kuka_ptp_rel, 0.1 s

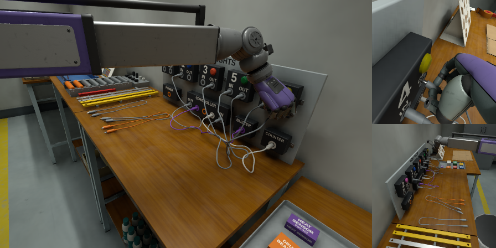R joints 19 91 219 -24 -62 87, 809 -320 170, 43 12 -89, -1 -99 -14, 0, tips 19 38 105, 19 57 102, 7 33 70, -7 29 63, -17 31 56. Torso joints 693. Base. Camera 257 -513 390, 61 64 -46, 74 -67 6

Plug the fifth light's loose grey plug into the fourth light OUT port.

PTP_REL {A1 0.01, A2 0.10, A3 1.0, A4 0.03, A5 -0.09, A6 -0.06}
SET_thumb({thumb_x -1.3, thumb_y -5.0, thumb_z 4.0})
SET_index({index_x -1.0, index_y 4.1, index_z 3.1})
